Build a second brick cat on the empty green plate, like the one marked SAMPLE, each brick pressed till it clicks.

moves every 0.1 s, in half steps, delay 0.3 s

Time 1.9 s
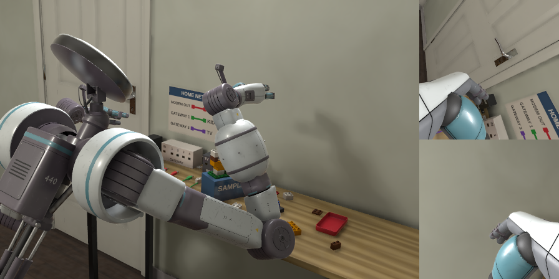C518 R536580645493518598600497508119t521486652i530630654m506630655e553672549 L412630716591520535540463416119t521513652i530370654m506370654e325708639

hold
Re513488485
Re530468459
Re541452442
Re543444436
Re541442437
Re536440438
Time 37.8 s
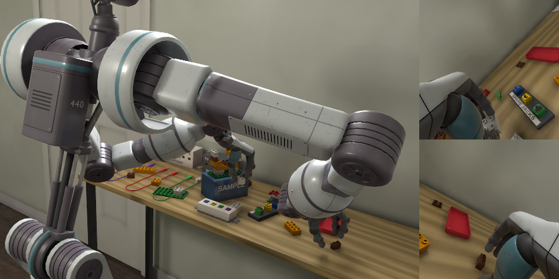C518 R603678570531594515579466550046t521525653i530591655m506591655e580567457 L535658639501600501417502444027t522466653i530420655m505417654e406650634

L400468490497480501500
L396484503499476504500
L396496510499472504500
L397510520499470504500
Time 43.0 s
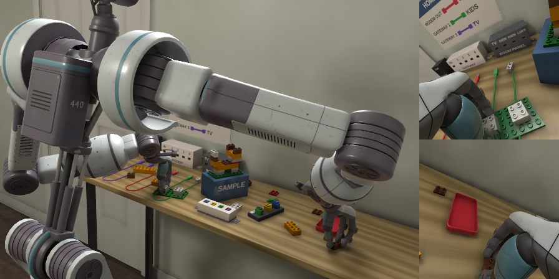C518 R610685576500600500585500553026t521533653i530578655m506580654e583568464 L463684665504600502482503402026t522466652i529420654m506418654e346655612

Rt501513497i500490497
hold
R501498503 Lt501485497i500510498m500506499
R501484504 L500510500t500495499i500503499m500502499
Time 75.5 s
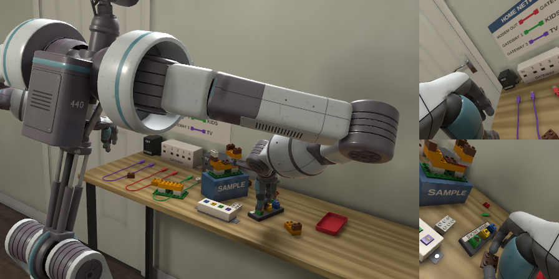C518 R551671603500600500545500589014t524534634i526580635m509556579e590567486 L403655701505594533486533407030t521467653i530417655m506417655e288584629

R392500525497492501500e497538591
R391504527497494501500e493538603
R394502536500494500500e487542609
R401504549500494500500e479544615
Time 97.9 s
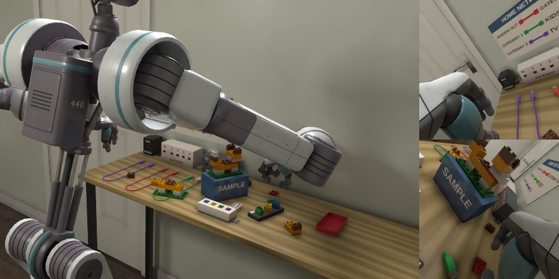C518 R574678672512597519423497563024t524527633i525589635m508555593e576604539 L403655701505594533486533407030t521467653i530417655m506417655e288584629

R502526515485500508500
R501532517482500511500
R501532517482498511500
R502528515482500509500
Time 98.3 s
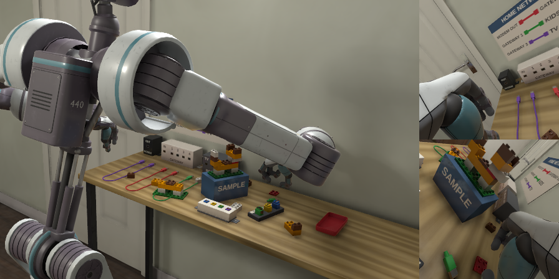C518 R574679672510598516423497563024t524527633i525589635m508555593e575604542 L403655700505594533486533407030t521467653i530417655m506417655e288584629

R503526511487500507500
R500526506492500504500
R499526502496500501500
R500520500
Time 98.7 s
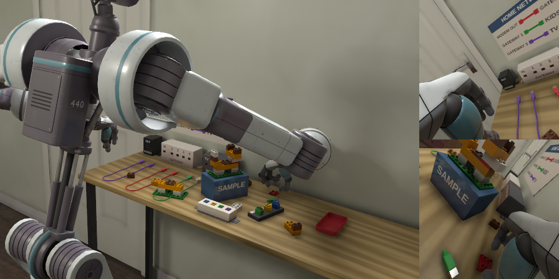C518 R574686675502600504423499563024t524527633i525589635m508555593e569605555 L403655701504594533486533407030t521467653i530417655m506417655e288584629

R500512500
hold
Ri500500501
Rt500503500i500497501
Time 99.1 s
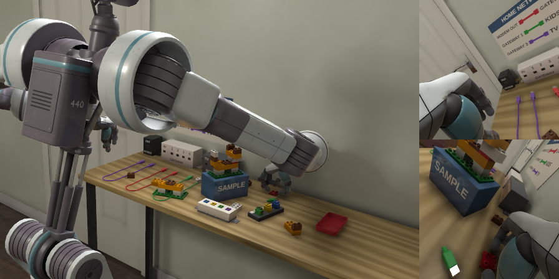C518 R574691676500600500422500563024t524527633i525589635m508555593e566606560 L403655701505594533486533407030t521467653i530417655m506417655e288584629

Rt500504500i500496501
Rt500504500i501495500
Rt500503500i501495500
Rt500502500i501495500
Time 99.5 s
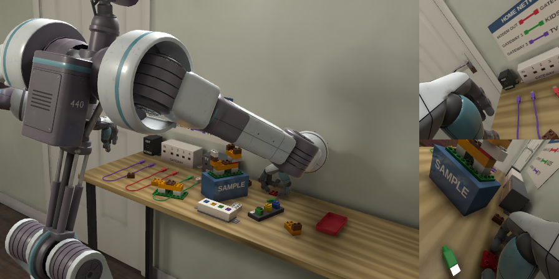C518 R574691676500600500423500563022t524529633i525588635m508555593e566606560 L403655701505594533486533407030t521467653i530417655m506417655e288584629

Rt500502500i500495500
Rt500502500i500495500
Rt500499500i499500500
Rt500501499i500499499m500500499
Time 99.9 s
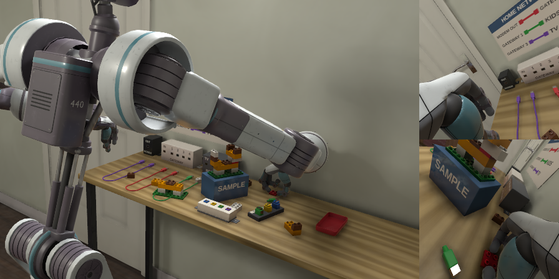C518 R574691676500600500423500563015t524533633i526581635m508555593e566607560 L403655701505594533486533407030t521467653i530417655m506417655e288584629

Rt500502499i500498499m500500496
hold
Rt500503499i500496499m500500496
Ri501496499m500500496
Rm500500496
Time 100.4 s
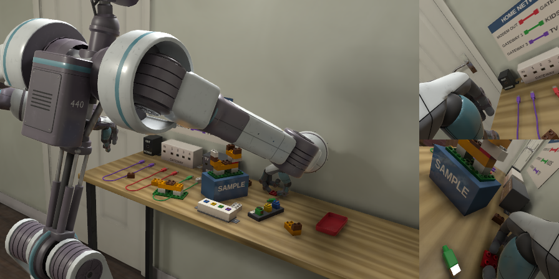C518 R574691676501600500423500563014t524533633i526580635m508555590e566607560 L403655701505594533486533407030t521467653i530417655m506417655e288584629

Rt500503499i501495498m500500496
R500496500
R500486500m501500496
R499474502
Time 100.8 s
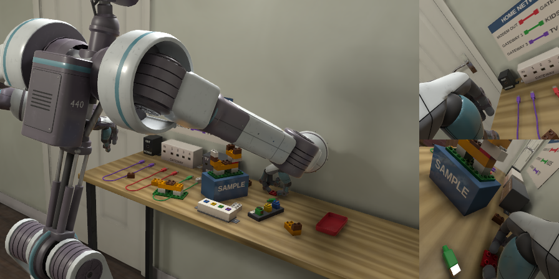C518 R574691676501600500423500563013t524534633i526580635m508555585e566606560 L403655701505594533486533407030t521467653i530417655m506417655e288584629

R497468501500502500500m500501497e514482490
R487460502500510500500e521480479
R475448505499518502500e527480467
R463430510501526503500
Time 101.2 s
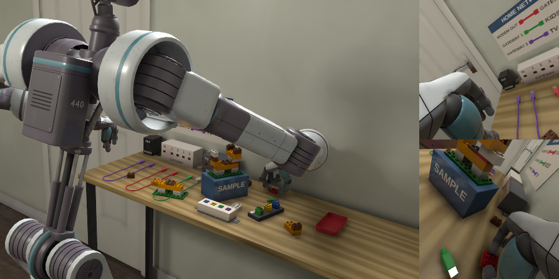C518 R574688676501600500423500563013t524534633i526580635m509555581e567606559 L403655701505594533486533407030t521467653i530417655m506417655e288584629

R455414511502532501500
R450404514500536500500
R445402514499536502500e530456472
R445402514501536503500e527452479
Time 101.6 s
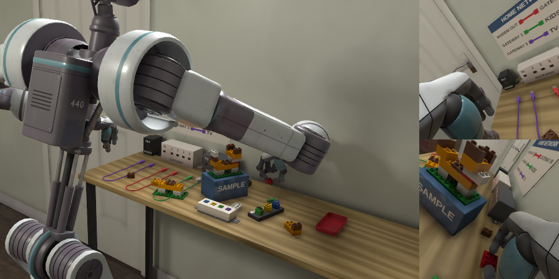C518 R568676677500600500433500574014t524534633i526580635m509556580e572601553 L403655701505594533486533407030t521467653i530417655m506417655e288584629

R448402513500538500500
R446406512499538502500
R442408511501538503500
R437418508499538502500
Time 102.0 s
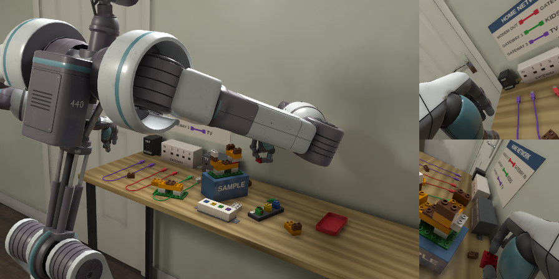C518 R557655680501600500454500589014t524534633i526580635m509556580e579592546 L403655701505594533486533407030t521467653i530417655m506417655e288584629

R431430506500538500500
R424448501500538500500
R416464495500538500500
R409478490499538502500e488502532
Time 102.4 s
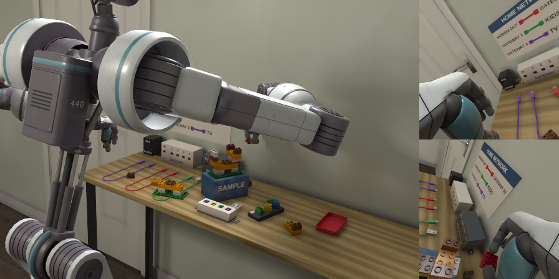C518 R545637682500600499480501598014t524534633i526580635m509556580e581585546 L403655701505594533486533407030t521467653i530417655m506417655e288584629

R402490486499538502500e481508540
R398504483498536499500
R395518480498534499500
R399536475498530499500
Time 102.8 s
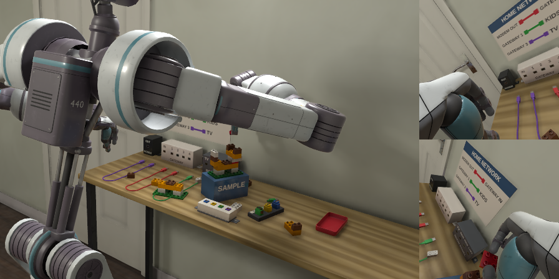C518 R527630680499600500508500600014t524534633i526580635m509556580e580584551 L403655701505594533486533407030t521467653i530417655m506417655e288584629

R407554469500524500500
R420570467500516500500e468548523
R434584465e474548511
R442588465498502499500e474550502
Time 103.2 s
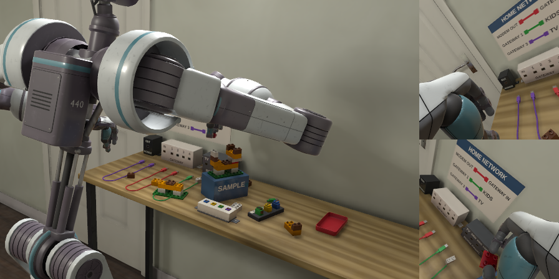C518 R506635676499600500531501595014t524534633i526580635m509556580e574590560 L403655701505594533486533407030t521467653i530417655m506417655e288584629

R446592464e473554494
R447590467e473552494
R449586467e473552492
R455578469e475548492
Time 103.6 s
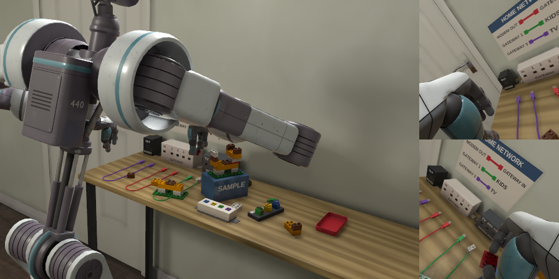C518 R492652668499600499536501593014t524534633i526580635m509556580e568600562 L403655701505594533486533407030t521467653i530417655m506417655e288584629

R464564474e479538493
R472548481
R479534487
R487518494
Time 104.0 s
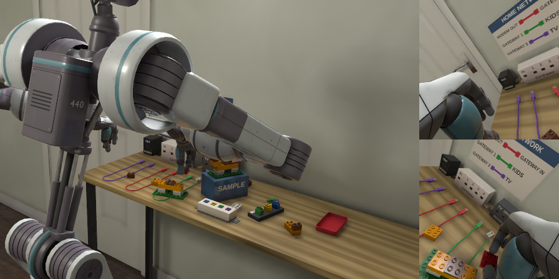C518 R483669662499600499536501593014t524534633i526580635m509556580e562611561 L403655701505594533486533407030t521467653i530417655m506417655e288584629

R495510496
hold
hold
hold
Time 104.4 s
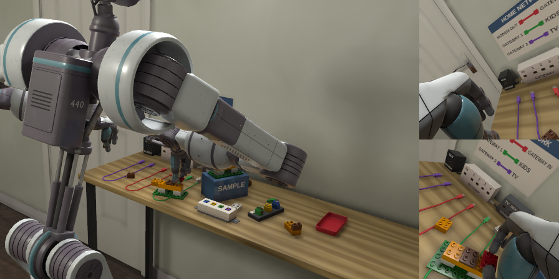C518 R479675660499600499536501593014t524534633i526580635m509556580e559616560 L403655701505594533486533407030t521467653i530417655m506417655e288584629

R500502500499500502500
R500504500501500504500
R500506500502498507500
R499506502501498509500
R501506503501500509500
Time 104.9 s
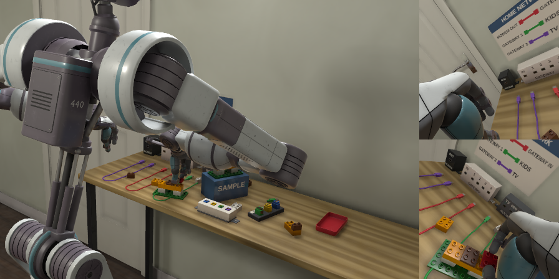C518 R479675659498600499536501593014t524534633i526580635m509556580e559616560 L403655701505594533486533407030t521467653i530417655m506417655e288584629

R501508503502500507500
R500508500500500506500
R500506500500498506500
R500506500
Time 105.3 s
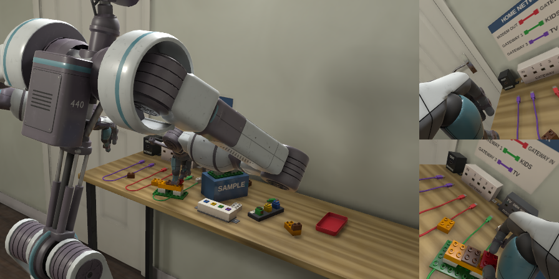C518 R479677660493600500535502594014t524534633i526580635m509556580e560617557 L403655701505594533486533407030t521467653i530417655m506417655e288584629

R500508500
R498508499
R497506501
hold
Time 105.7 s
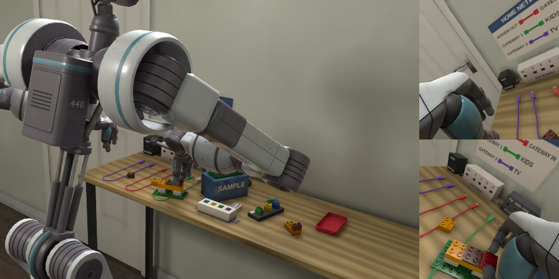C518 R478678660490599500534503594014t524534633i526580635m509556580e561618555 L403655701505594533486533407030t521467653i530417655m506417655e288584629

hold
hold
R500504500
R500506500t500502499i500496499m500500499
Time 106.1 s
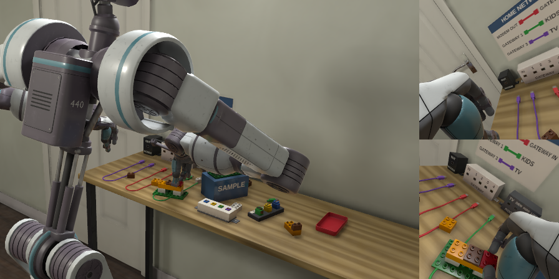C518 R478679660490599500534503594014t524534633i526580635m509556580e560618555 L403655701505594533486533407030t521467653i530417655m506417655e288584629

R500504500t500501500i500499500
Rt500499500i500501500m500500501
Rm500500501
Rt500498500i500501500
Ri500502500
R500498500t500496500i500504500
R500484500502500501500t500494500i499507500m500499504e505490504
R500472500505502497500t500496500m500499507e508486500
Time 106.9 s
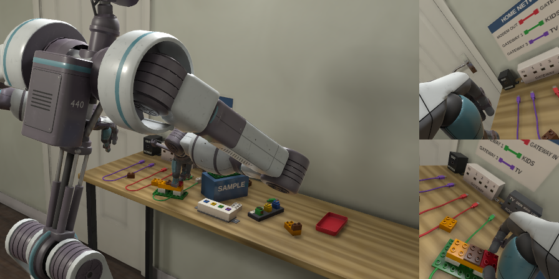C518 R478679660489599500534503594016t524533633i526581635m509556580e560619555 L403655701505594533486533407030t521467653i530417655m506417655e288584629

R501470496514502494500m500500507e507496492
R496476492523500493500m500500507e505510478
R497482491528500490500m500500506e503518470
R499478491531502489500e499518468
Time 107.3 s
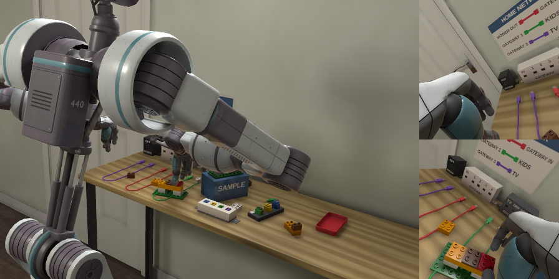C518 R478675660491600503535500594024t524527633i525588635m509555585e561617555 L403655701505594533486533407030t521467653i530417655m506417655e288584629

R499482491528502490500m500500502e499518470
R496488492523502493500m500500501e497518476
R497490497519500493500e498512485
R499492497512500495500
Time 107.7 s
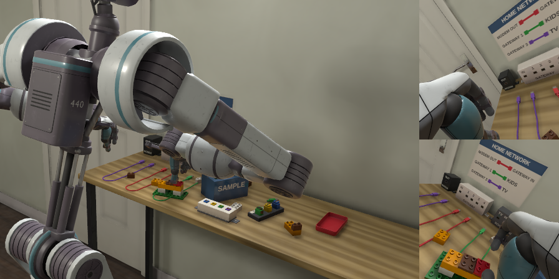C518 R478671659497597523535479591024t524527633i525589635m509555592e562619550 L403655701505594533486533407030t521467653i530417655m506417655e288584629

hold
hold
hold
hold
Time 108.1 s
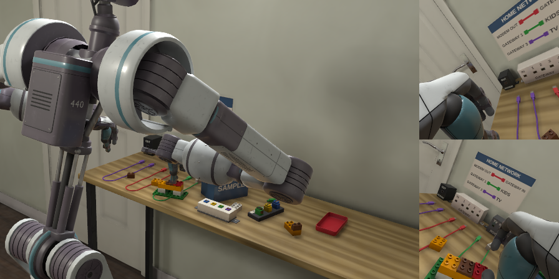C518 R478668659501594534534468588024t524527633i525589635m509555592e562622547 L403655701505594533486533407030t521467653i530417655m506417655e288584629

R500500500502500501500
hold
Rt516509503i500509503m500500507
Rt545531500i500538509m498513539
Rt559554486i505568498m496566561
Rt544570468i508568485m498620533
